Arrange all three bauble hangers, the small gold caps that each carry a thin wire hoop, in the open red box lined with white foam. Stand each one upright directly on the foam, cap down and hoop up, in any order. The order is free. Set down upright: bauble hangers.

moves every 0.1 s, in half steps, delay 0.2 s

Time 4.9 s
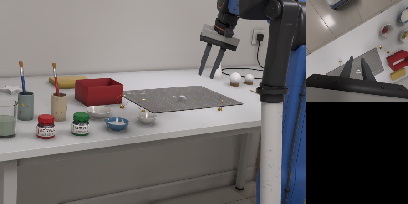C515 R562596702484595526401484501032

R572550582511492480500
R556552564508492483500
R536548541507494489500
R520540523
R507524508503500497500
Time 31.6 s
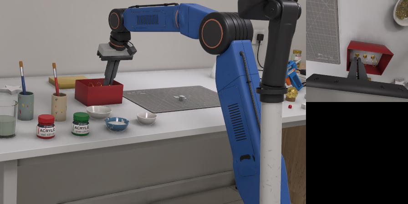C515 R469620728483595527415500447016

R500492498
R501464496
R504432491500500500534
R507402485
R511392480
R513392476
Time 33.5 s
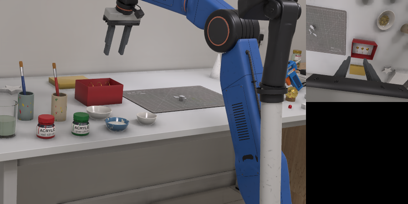C515 R473586721483595527416500447050

hold
hold
hold
hold
hold
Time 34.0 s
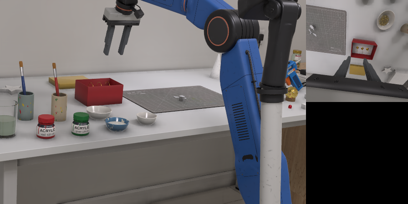C515 R472586721483595527416500446050

hold
hold
hold
hold
hold
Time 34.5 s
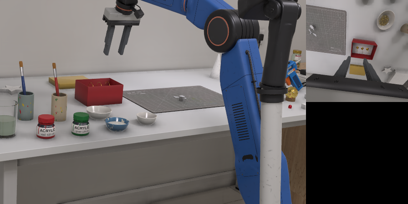C515 R472586721483595527416500446050

done
